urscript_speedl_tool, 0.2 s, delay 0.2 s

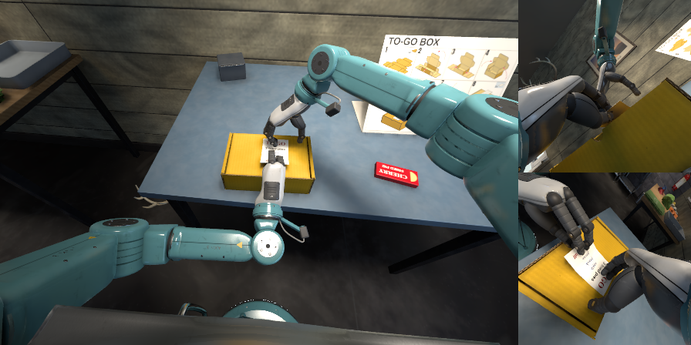R 80 423 422, 20 98 -1, -98 20 6, 55, tips 15 11 124, 21 81 125, 4 82 125. L 43 425 343, 6 44 90, -2 90 -44, 0, tips 15 -41 123, 21 -52 124, 4 -53 125. Base. Head 4 54. Camera 1324, 0 81 59, 100 0 0

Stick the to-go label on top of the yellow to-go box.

speedl(in_tool([0.000, 0.000, 0.000, 0.00, 0.00, 0.00]), a=5) # right
rq_move(106) # right
set_thumb([0.000, 0.000, 0.000]) # right
set_index([0.000, 0.008, 0.004]) # right
set_middle([0.000, 0.000, 0.000]) # right
speedl(in_tool([0.000, -0.013, -0.006, 0.00, 0.00, 0.00]), a=5) # left
rq_move(255) # left
set_thumb([0.003, 0.021, 0.008]) # left
set_index([0.003, -0.017, 0.007]) # left
set_middle([-0.004, -0.005, 0.003]) # left
set_base([0.000, 0.000, 0.00])
set_head([0.00, 0.00])
